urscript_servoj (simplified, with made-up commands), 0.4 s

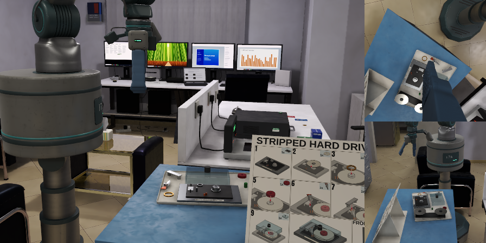R joints 52 25 119 0 35 -52, 313 -363 314, 0 0 -100, 0 100 0, 90. Torso joints 345. Base. Camera 330 -1365 450, 9 97 -22, 100 -9 1
servoj([0.9105, 0.4448, 2.0856, -0.0028, 0.6121, -0.9083])
rq_move(0)
set_torso([0.345])
set_base([0.000, 0.000, 0.0000])

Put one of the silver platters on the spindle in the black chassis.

servoj([0.9132, 0.4430, 2.0877, 0.0003, 0.6105, -0.9134])
set_base([0.016, -0.007, 0.1819])
